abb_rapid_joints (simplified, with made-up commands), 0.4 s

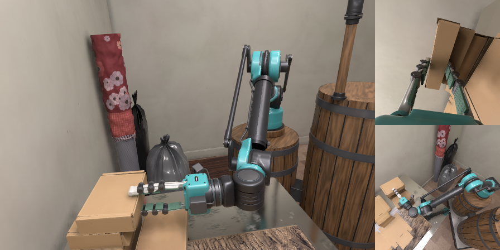R joints -106 61 123 91 -67 0, 187 912 184, 78 63 -2, -2 -1 -100, 39. Camera -180 1179 535, 57 -73 -37, -80 -59 -7
MoveAbsJ [-105.7,60.8,123.1,91.2,-66.7,-0.5], v10, fine, tool0;
g_MoveTo 39.5;

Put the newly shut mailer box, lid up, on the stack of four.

MoveAbsJ [-105.9,60.3,123.7,91.3,-67.0,-0.5], v20, fine, tool0;
g_MoveTo 56.3;
